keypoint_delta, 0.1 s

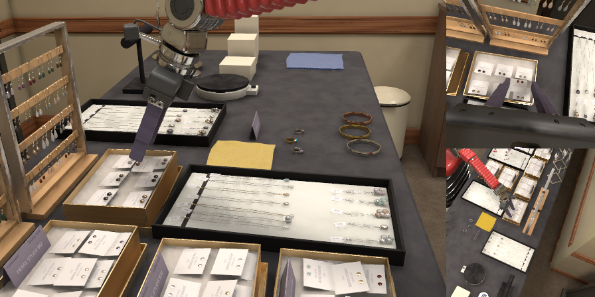R -159 367 789, -42 91 6, 14 0 99, 59. Camera 1210, -1 43 90, 100 3 0

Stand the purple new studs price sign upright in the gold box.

R530482525497500487502500515
